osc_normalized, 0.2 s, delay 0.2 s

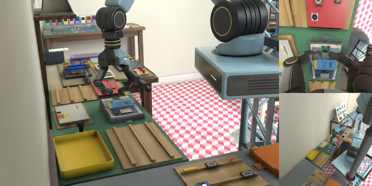R 475 -118 46, 0 0 -100, -97 -24 0, 18, tips 0 -22 158, 30 125 157, 0 19 161, -30 122 159. Base. Camera 428 1025 442, -4 -94 -33, -100 5 -4

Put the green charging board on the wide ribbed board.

[-0.002, -0.005, -0.074, 0.000, 0.000, 0.000, 0.83, 0.000, 0.010, -0.010, 0.000, -0.022, 0.019, 0.000, -0.025, -0.016, 0.000, -0.014, 0.014, 0.000, 0.000, 0.000]
